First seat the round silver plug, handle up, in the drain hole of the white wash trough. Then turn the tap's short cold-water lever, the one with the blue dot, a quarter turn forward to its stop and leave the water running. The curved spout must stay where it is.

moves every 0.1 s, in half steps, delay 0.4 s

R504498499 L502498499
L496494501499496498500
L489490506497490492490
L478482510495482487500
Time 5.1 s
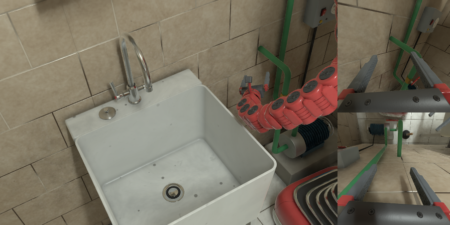C547 R595700597500600500408500460080e641633579 L567765545528515595592468478080e572722449

L467474515493474479490
L460468520493468475500
L453462523494462470490
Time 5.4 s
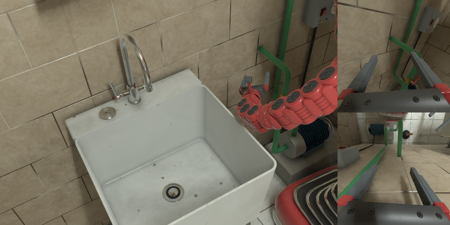C547 R595700597500600500408500460080e641633579 L567765545528515595592468478080e572722449

L448460522497460467500
L444458521498460465489
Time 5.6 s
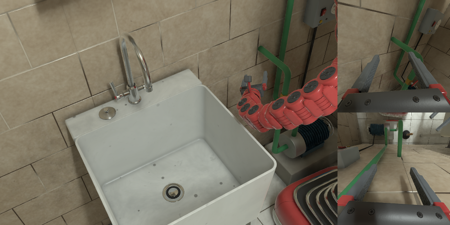C547 R595700597500600500408500460080e641633579 L565764545525516596592466482070e572722449

L443458519500460464500
L443458518502460463500
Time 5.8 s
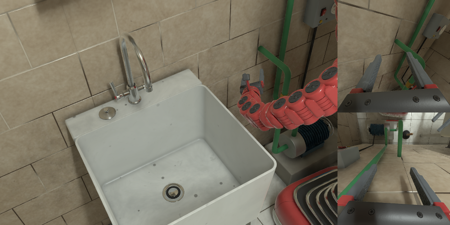C547 R595700597500600500408500460080e641633579 L563762547519517597591460489060e572720448

L442458516504460463500
L441456512506460462500
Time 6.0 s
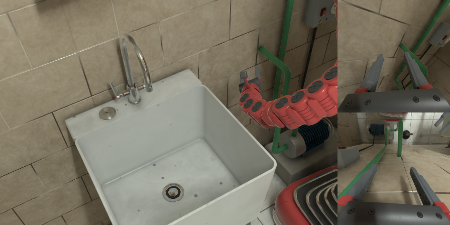C547 R595700597500600500408500460080e641633579 L559759549511517598588453499050e574719447

L443454511510460461500
L439456508510460463500
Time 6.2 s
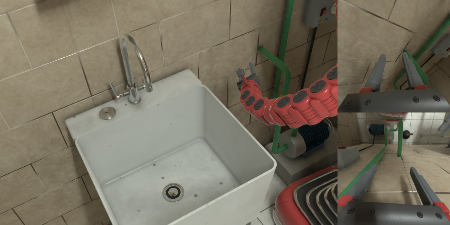C547 R595700597500600500408500460080e641633579 L554756550502516599583445507039e575718447

L439454506512462462500
L438454504514462461500
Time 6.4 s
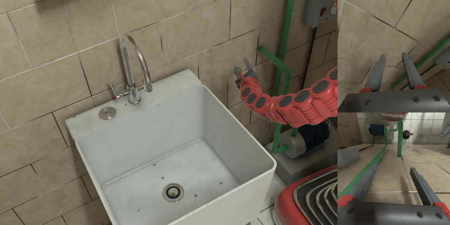C547 R595700597500600500408500460080e641633579 L550753552493516598576437515039e576717447

L437454501514464461500
L435454497514464461500
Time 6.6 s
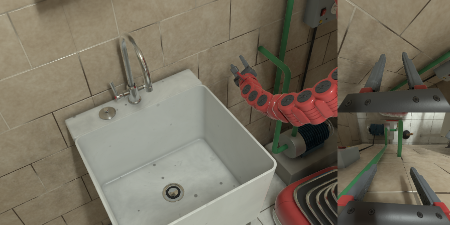C547 R595700597500600500408500460080e641633579 L545750553485515598568430522039e577716447

L437452494515464463500
L433452489515464463500
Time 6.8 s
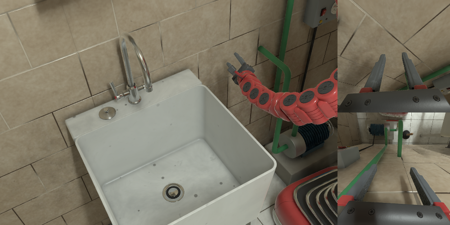C547 R595700597500600500408500460080e641633579 L541747553477514596558423526039e579716448

L430452486514464461500
L431448483514464461500
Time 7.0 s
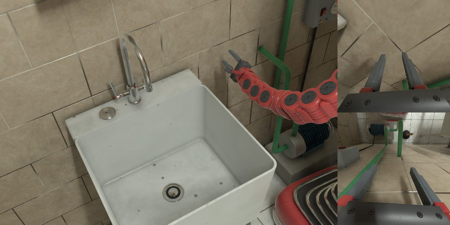C547 R595700597500600500408500460080e641633579 L537745554471514595550418528039e580716448

L428452476514464459500
L429450471512464460500
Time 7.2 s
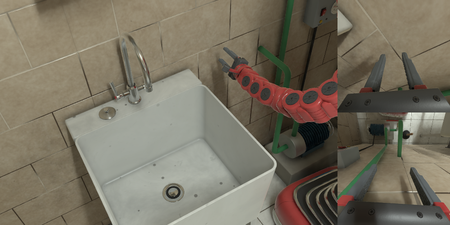C547 R595700597500600500408500460080e641633579 L531741554462514591536411528039e580716449

L428448468512464460500
L426448462508464461500e486488522
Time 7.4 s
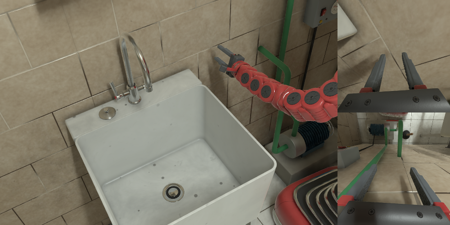C547 R595700597500600500408500460080e641633579 L526737553455514588524407528039e581715450

L429448459508464461500e483492525
L430446456505464460500e476490527
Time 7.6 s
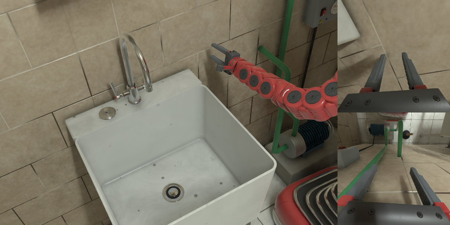C547 R595700597500600500408500460080e641633579 L520734551449517584512404526039e581714451

L431446454503464461500e464484531
L433446451503464459500e454478533
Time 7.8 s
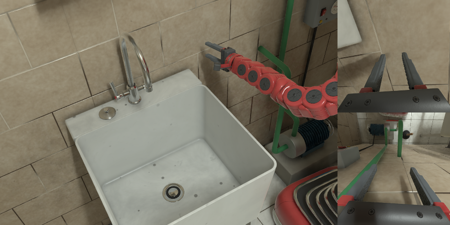C547 R595700597500600500408500460080e641633579 L514730549443520580499403524039e580712452

L433444445501464460500e445472536
L436442444501464460500e435466539
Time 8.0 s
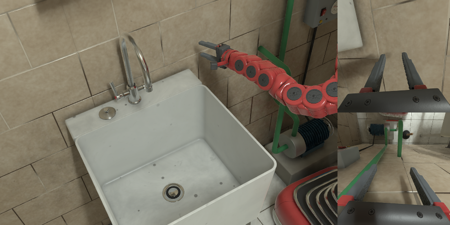C547 R595700597500600500408500460080e641633579 L509726546438524575487403521039e579711454

L438440441500464458500e425458540
L439438440503464459500e417452541
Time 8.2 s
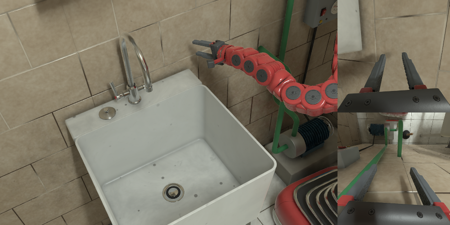C547 R595700597500600500408500460080e641633579 L503723543434530569475405518039e577710456

L445438443503466459500e413444542
L448436446503466461500
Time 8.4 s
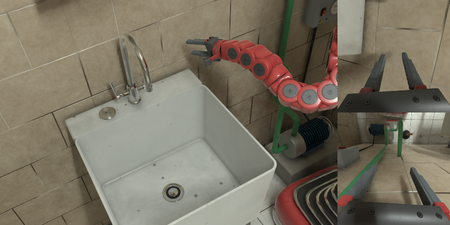C547 R595700597500600500408500460080e641633579 L498719540432537563464408515039e573709458

L453436450506468462500
L460444457507472464500e421432527
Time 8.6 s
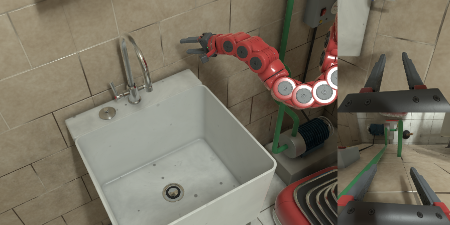C547 R595700597500600500408500460080e641633579 L493715536431544557453412511039e568706461

L467450465507476470500e432430513
L473458471506480475500e444432498
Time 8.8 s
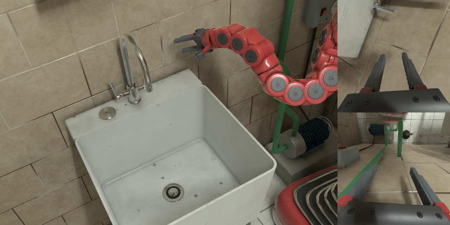C547 R595700597500600500408500460080e641633579 L489712532431549553446416507039e562702463

L482464479504484482500e459440493
L488472483504488488500e470452491
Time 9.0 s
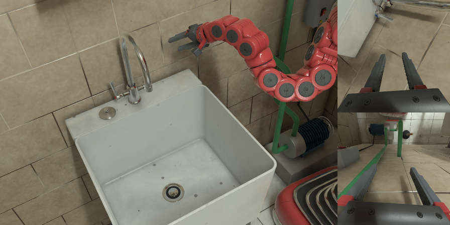C547 R595700597500600500408500460080e641633579 L484706527432557546435424499039e556698466

L494480487502492493500e483468493
hold
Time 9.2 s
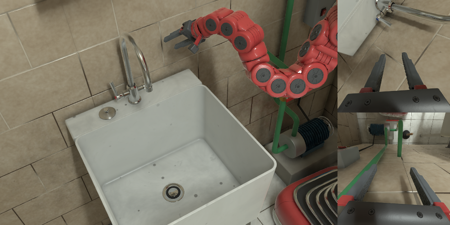C547 R595700597500600500408500460080e641633579 L481702524435562543429430493039e550693467

hold
hold
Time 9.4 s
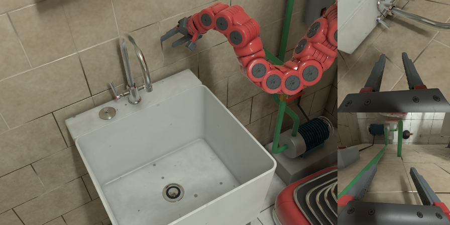C547 R595700597500600500408500460080e641633579 L479700523436565541425434489039e547688467

hold
hold
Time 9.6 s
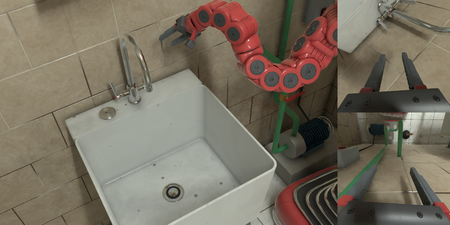C547 R595700597500600500408500460080e641633579 L478698522437567540424437486039e545685466

hold
hold
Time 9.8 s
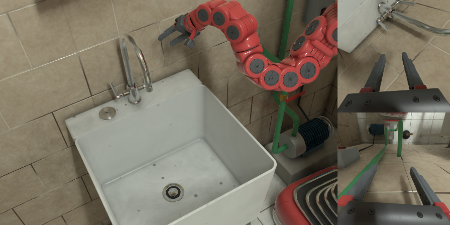C547 R595700597500600500408500460080e641633579 L478698521437567539424437486039e545684465

L506494498
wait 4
R502500499 L502500499
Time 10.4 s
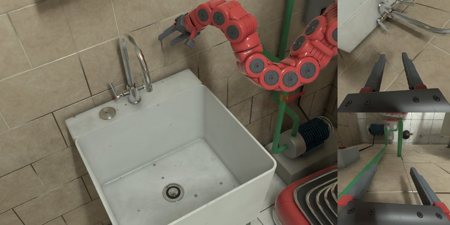C547 R595700597500600500408500460080e641633579 L478698521437567539424437486039e545684465

R502508499e498512501 L502508499e499510503
R502522499e498524501 L504520499e499524503
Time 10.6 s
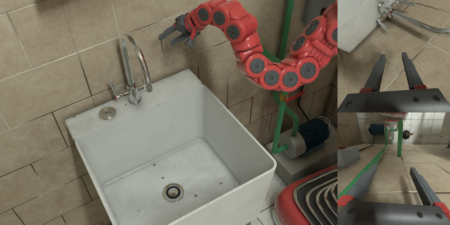C547 R595700597500600500408500460080e641633579 L478697521437567539424437486039e545684465

R504538499e498542501 L504536499e497540503
R504554499e498556501 L504552499e499556503
R504568499e498566501 L502566499e501568502
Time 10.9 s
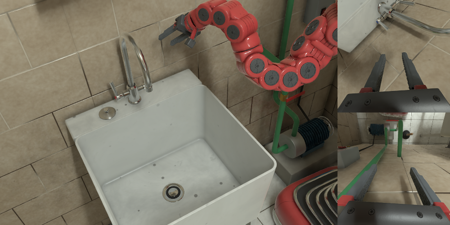C547 R595700597500600500408500460080e641633579 L478697521437567539424437486039e545684465

R504576499e498572501 L502576499e504574501
R502572499e498570501 L502572499e503572503
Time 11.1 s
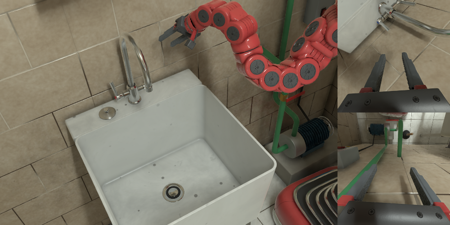C547 R595702597500600500408500460080e641634579 L478699521437567539424437486039e545685465

R502566499e498566501 L504566499e503568501
R501562497e498564501 L504562499e499564503
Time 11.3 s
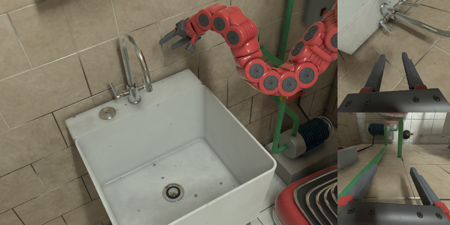C547 R595706597500600500408500460080e641637579 L478703521437567539424437486039e545688465

R501560497e498564501 L503560497e499564503
R503560497e498564501 L503560497e499562503
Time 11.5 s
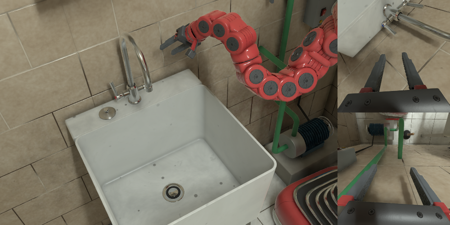C547 R595712597500600500408500460080e641643579 L478709521437567539424437486039e545694465

R502556499e498560501 L504554499e499560503
R504558499e498560501 L504556499e499560503
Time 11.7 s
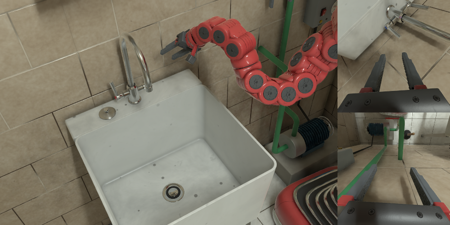C547 R595717597500600500408500460080e641648579 L478714521437567539424437486039e545699465

R502558499e499562503 L502558499e497562503
R504562499e498564501 L502560499e499564503
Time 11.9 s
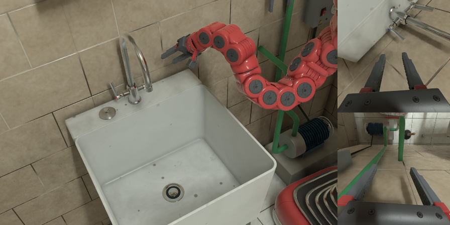C547 R595722597500600500408500460080e641653579 L478719521437567539424437486039e545704465

R502562499e498566501 L502562499e499564503
R504560499e498564501 L502560499e499564503
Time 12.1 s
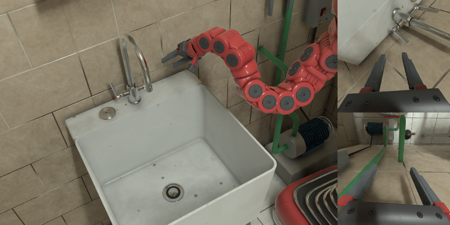C547 R595726597500600500408500460080e641657579 L478724521437567539424437486039e545708465

R502554499e499562503 L504554499e495560504
R502542499e499552503 L504540499e493550504
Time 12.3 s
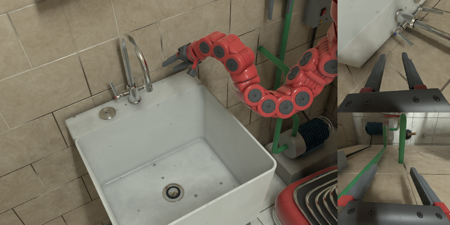C547 R595731597500600500408500460080e641662579 L478728521437567539424437486039e545713465

R502526499 L504524499
L502510499
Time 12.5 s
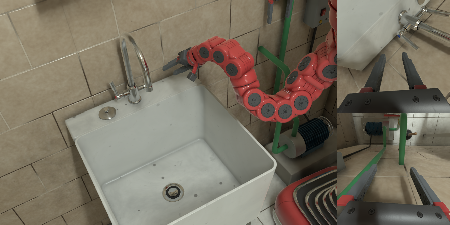C547 R595735597500600500408500460080e641667579 L478732521437567539424437486039e545718465

R504504499
hold
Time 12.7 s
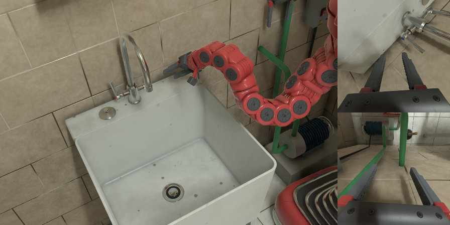C547 R595740597500600500408500460080e641671579 L478738521437567539424437486039e545723465

hold
hold
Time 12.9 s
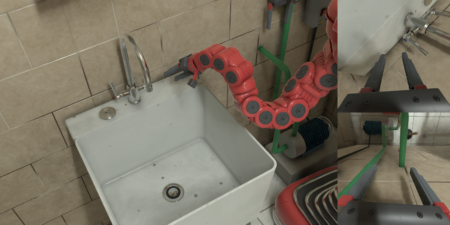C547 R595742597500600500408500460080e641675579 L478740521437567539424437486039e545726465

hold
L506494485499496496500e499486490
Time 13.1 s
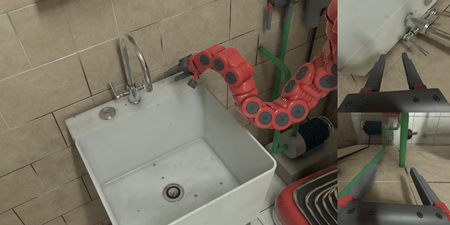C547 R595742597500600500408500460080e641675579 L478740521437567539424437486039e544726465

L505492471498492494500e499474477
L497492459502486493500e500468464
L483496451508480493500e503472461
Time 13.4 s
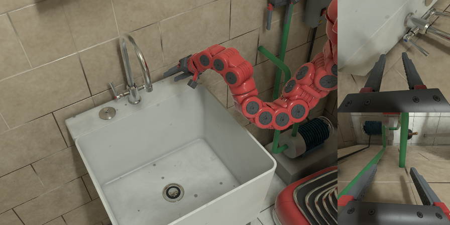C547 R595743597500600500408500460080e641676579 L478740521437567539424437486039e545727465

L464502449519474494500e504490467
L448506448526468495500
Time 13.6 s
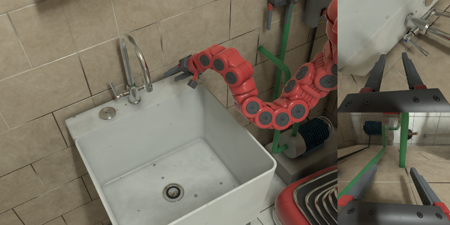C547 R595743597500600500408500460080e641676579 L479740521437567539423437485039e545726465

L438510449531466498500
L431510454534464499500
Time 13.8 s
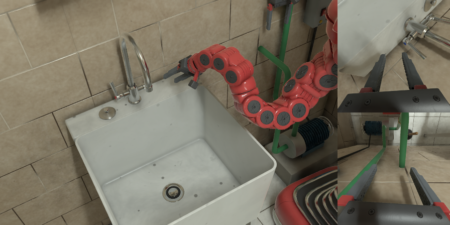C547 R595743597500600500408500460080e641675579 L478739518437568537423438484039e545724463

L428514455536464500500
L424514456539464502500
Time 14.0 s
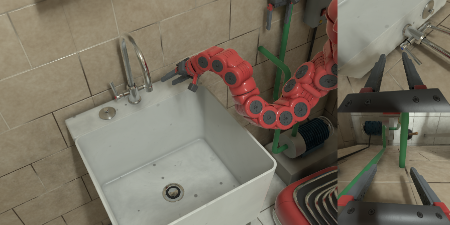C547 R595743597500600500408500460080e641675579 L475740514436568536423441474039e545722460

L424514458540466501500
L423514461541468503500
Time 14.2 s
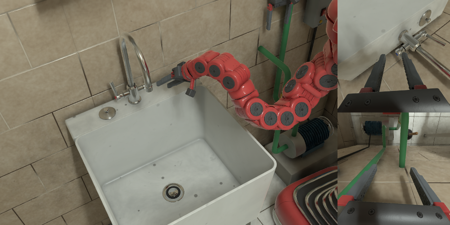C547 R595743597500600500408500460080e641675579 L471741510434566535425445463039e545723458

L424514463543470502500
L422516463544470504500
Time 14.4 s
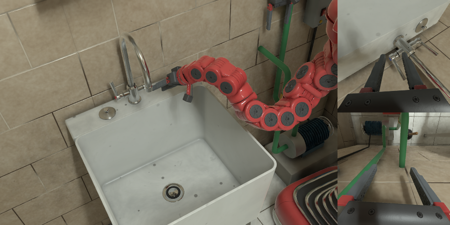C547 R595743597500600500408500460080e641675579 L465742507431563535429449452039e545725457

L421516466544470504500
L421518466544472504500
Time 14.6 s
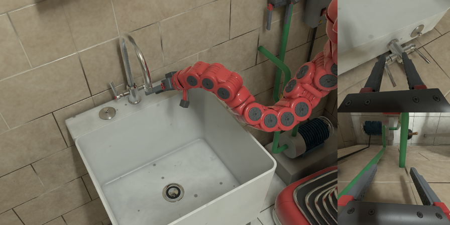C547 R595743597500600500408500460080e641675579 L459743504428560535433455441039e545728457

L422514470544474504500
L424518471543476502500
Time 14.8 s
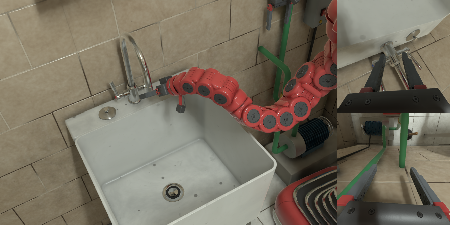C547 R595743597500600500408500460080e641675579 L453745501425556536438462431039e544730457

L430514473539478503500
L438516479535482503500
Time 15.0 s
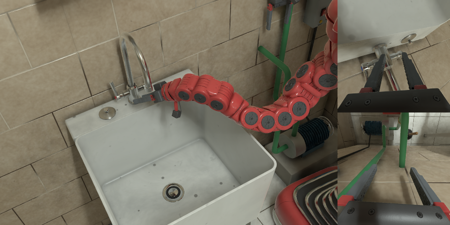C547 R595743597500600500408500460080e641675579 L447746499422551536444470423039e543733458

L447512482530484502500
L456508488524488502500
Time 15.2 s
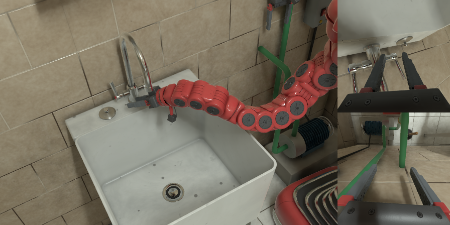C547 R595743597500600500408500460080e641675579 L443747497420548537448476418039e541735459

L465506491518492502500
L475506496513494500500
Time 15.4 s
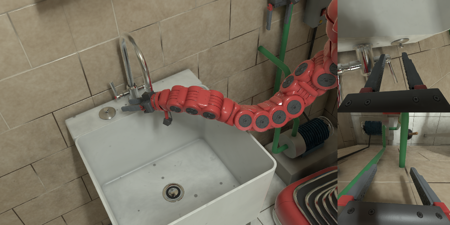C547 R595743597500600500408500460080e641675579 L435749495417542537454487412039e539737461

hold
L493500498
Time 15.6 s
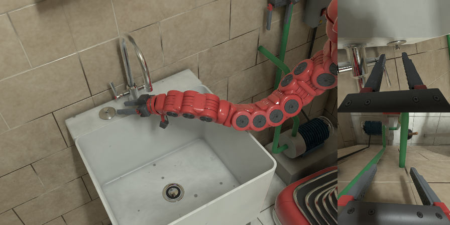C547 R595743597500600500408500460080e641675579 L431750493416539537457494410039e537738462

hold
hold
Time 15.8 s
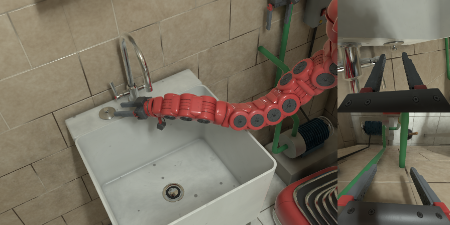C547 R595743597500600500408500460080e641675579 L428751493415537537459498409039e535738463

hold
L487500506501500502500
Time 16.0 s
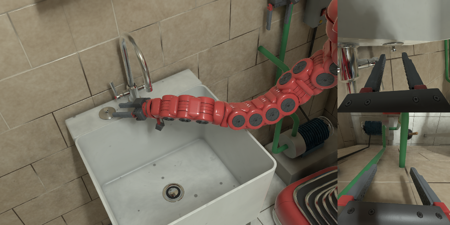C547 R595743597500600500408500460080e641675579 L427752493415536537460500408039e534738464

L472506512
L456512519499500503500
